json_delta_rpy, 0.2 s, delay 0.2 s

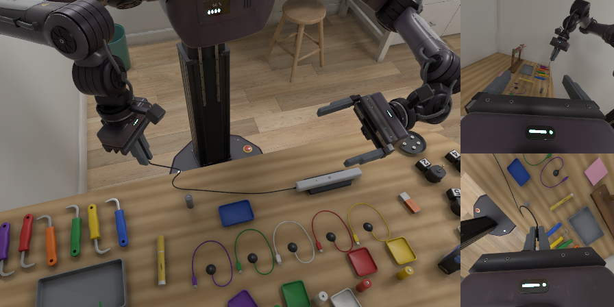R 377 -299 256, 15 10 -98, 74 -67 5, 6. L 520 70 314, -7 -99 -7, -98 6 17, 110. Base. Camera 806 -280 812, -54 22 -81, 39 92 0

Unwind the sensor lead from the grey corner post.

{"right": {"position": {"x": -13.4, "y": 33.3, "z": -7.6}, "rotation": {"roll": 0.9, "pitch": 3.5, "yaw": -8.9}, "grip": 0.00}, "left": {"position": {"x": 0.1, "y": 0.3, "z": -0.1}}}
